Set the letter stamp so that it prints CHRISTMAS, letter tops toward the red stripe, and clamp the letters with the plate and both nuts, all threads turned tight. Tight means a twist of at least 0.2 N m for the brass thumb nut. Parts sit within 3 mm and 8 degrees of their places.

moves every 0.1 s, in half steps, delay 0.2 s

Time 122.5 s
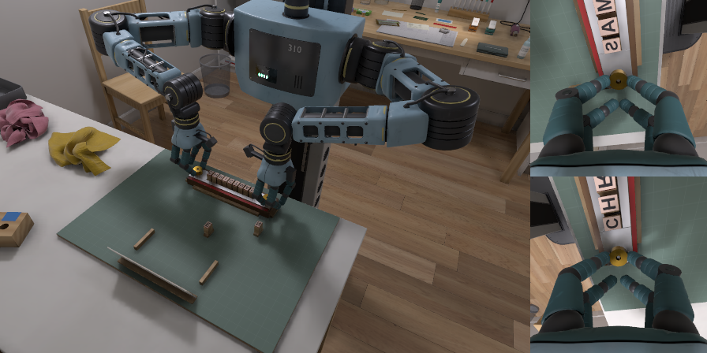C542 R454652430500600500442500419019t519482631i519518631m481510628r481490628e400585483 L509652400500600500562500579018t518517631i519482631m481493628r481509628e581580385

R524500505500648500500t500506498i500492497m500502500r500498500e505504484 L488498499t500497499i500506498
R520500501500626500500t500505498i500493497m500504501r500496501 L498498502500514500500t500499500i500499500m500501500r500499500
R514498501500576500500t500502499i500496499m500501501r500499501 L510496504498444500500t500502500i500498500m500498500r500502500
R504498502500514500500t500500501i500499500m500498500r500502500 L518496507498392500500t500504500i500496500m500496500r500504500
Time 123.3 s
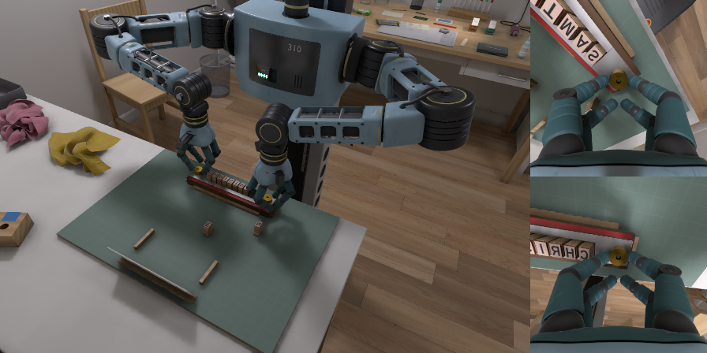C542 R459652432500600500403500526021t518481632i519519631m481510628r481490628e401586480 L507652399500600500588500547026t518521631i519479631m481490628r481512628e580580384

R478496491500342500500t500498500i500502500m500509502r500491502e498492508 L509500526500340500500m500495501r500505501
R481498487500340500500m500507502r500493502e500492502 L503500526500340500500
R485498483500340500500e502492496 L499498526500340500500
R489500479500340500500m500503501e502496492 L493498524500340500500
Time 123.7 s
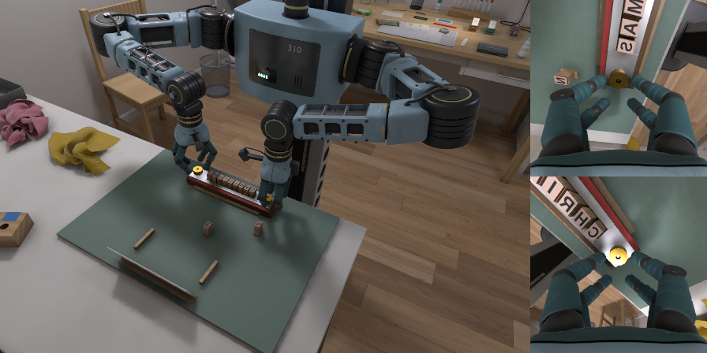C542 R456651432500600500414500450032t518476631i519524631m481519630r481481630e400585482 L509651402500600500519500598031t518523631i519476631m481479630r481521630e582580385

R493500478500340500500e502498490 L487500521500340500500m500499500
R499500476500340500500e505498484 L483500519500340500500
R505498476500340500500r500499500e507498480 L481502515500350500500t500496500i500505500m500504500r500496500
R511498479500340500500e509498476 L481502511500368500500
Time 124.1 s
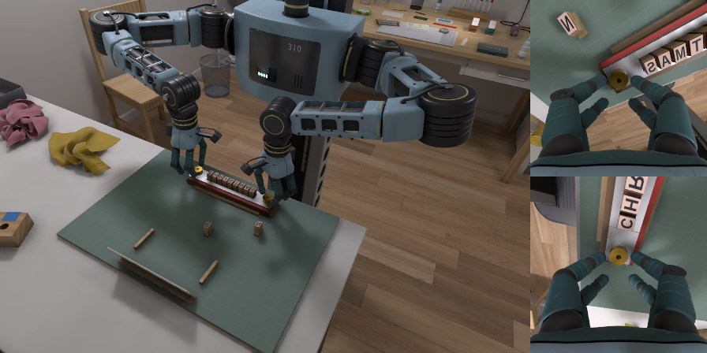C542 R454651429500600500474500403031t518476631i519524631m481523631r481477631e400584482 L509651405500600500444500583031t518523631i519476631m481478631r481523631e580579384

R517498481500340500500e511496473 L486504507500402500500t500496500
R521498485500340500500e511498475 L492502504500442500500t500496500i500504500m500504500r500496500e490506498
R521500489500352500500t500505500i500495500m500495500r500505500e509498478 L498502502t500496499i500507498m500506498r500494498
R518504495498376500500e511502481 Lt500486494i500523490m500521491r500478491
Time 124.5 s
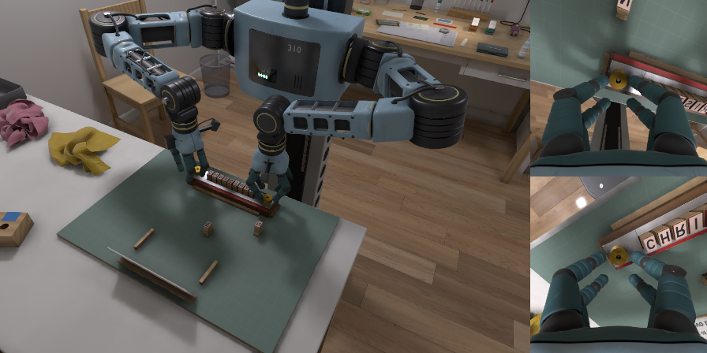C542 R455651424500600500568500426031t518476631i519524631m481523631r481477631e402584478 L505652407500600500401500511023t518520631i519480631m481481631r481519631e576579384

R514504497498410500500t500505500i500495500m500495500 Lt500478489i500534481m500532482r500468482
R510504500500448500500i500498500m500498500 Lt500480490i500531483m500525486r500475486
Rt500507498i500489497m500490497r500510497 Lt500481492i500528486m500515492r500485492
R502500502t500514494i500477490m500479491r500521491 Lt500483494i500526488m500513494r500488494
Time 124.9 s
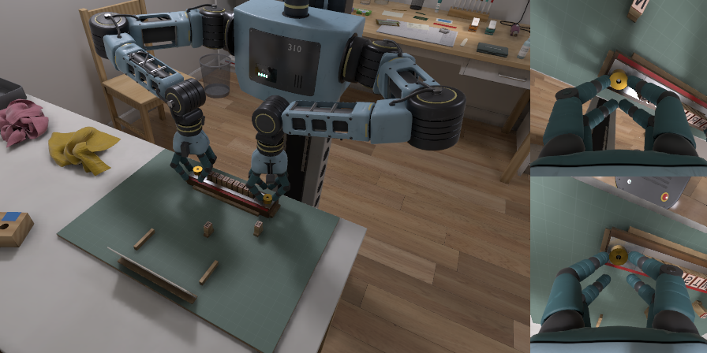C542 R458652423500600500600500491023t518480631i519520631m481519631r481481631e403584475 L505652407500600500400500500017t518517630i519483630m481494626r481505626e575580384

Rt500519491i500470485m500473486r500527486 Lt500485494i500524489m500511495r500489495
Rt500516493i500474487m500482490r500518491 Lt500486495i500523490m500510496r500490496
Rt500515494i500475489m500490495r500510495 Lt500487495i500521491m500508496r500492496
R500498502500504500500t500511497i500481493m500495499r500505499 L502498502498504500500t500489496i500518493m500505498r500495498
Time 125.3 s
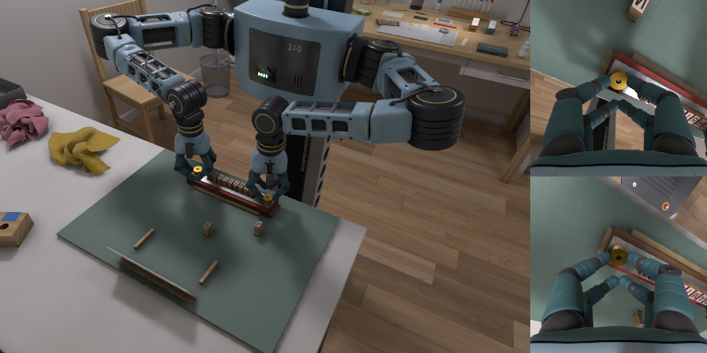C542 R458652423500600500600500501018t518483630i519518631m481505626r481494626e403584475 L505652407500600500400500500017t518517630i519483630m481495626r481506626e575580384

R498498502500526500500t501506499i500488496m500501501r500499501 L506498500498530500500t500490497i500516494m500504498r500496498
R492498504500556500500t501505499i500490497m500503502r500497502 L512498501500562500500i500515495m500503499r500497499
R486498507500594500500t500505499i500491498m500504502r500496502 L518498497500602500500t500491497i500514495m500502499r500498499
R481500511500626500500t500504499i500492498m500504502r500496502e491500520 L520500493500630500500t500491497i500513495m500501499r500499499
R481500515500646500500t500505499m500502501e489500523 L521500487500648500500t500492498i500512496m500501500r500499500
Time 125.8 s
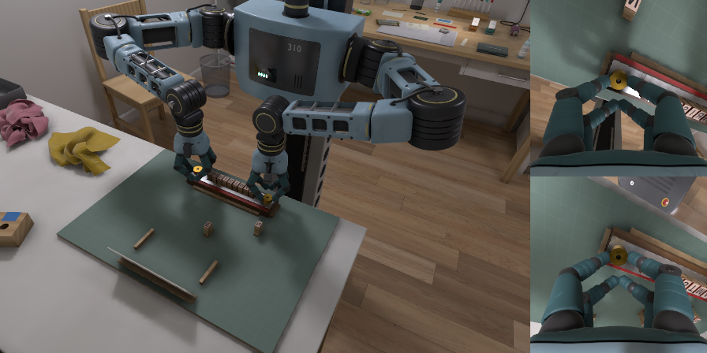C542 R458652423500600500599500489020t519482631i519518631m481507628r481492628e403584475 L505652407500600500401500513018t518517630i519483630m481494627r481506627e576580384

R485500519500656500500i500491497r500499500e491500522 L519500483500656500500t500493498i500511496m500499500r500501500
R489500521500658500500e491502522 L515500481500658500500
R493500526500660500500e493502520 L509500478500660500500
R497500526500660500500 L503500476500660500500t500493498i500510497
